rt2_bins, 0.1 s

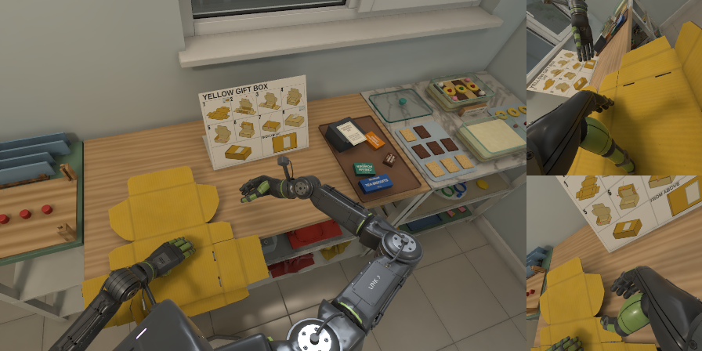R 530 -244 135, 0 90 -43, 85 -22 -48, 45, tips 15 17 124, 21 77 125, 4 77 125, -12 78 122, -28 79 109. L 417 9 18, 29 -11 -95, -38 90 -22, 96, tips 15 12 123, 21 -105 124, 4 -107 125, -13 -106 122, -28 -104 102. Base. Camera 41 -79 980, 53 -24 -82, -32 -95 7

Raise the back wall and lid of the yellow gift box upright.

0 135 128 122 136 161 115 134 128 128 128 128 128 128 128 128 128 128 128 128 128 128 128 128 128 128 128 128 128 0 128 128 128 128 128 128 128 128 128 128 128 128 128 128 128 128 128 128
